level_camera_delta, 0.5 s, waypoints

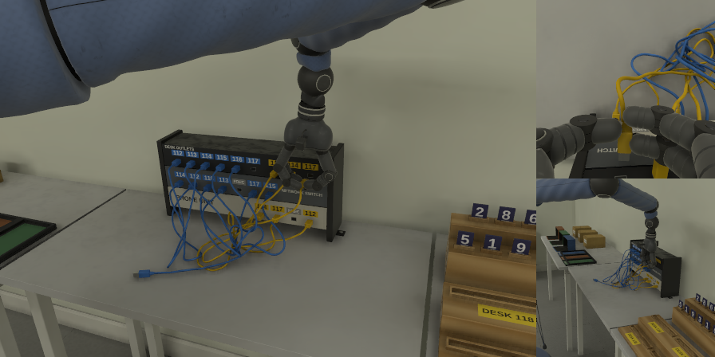R 64 441 975, -11 99 7, -92 -13 36, 4, tips 0 -15 158, 15 7 159, -15 15 160. Base. Camera 624, -1 39 92, 100 4 0

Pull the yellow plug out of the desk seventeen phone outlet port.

R546535426499567495496t500520486i500485490m500480489 B500500500
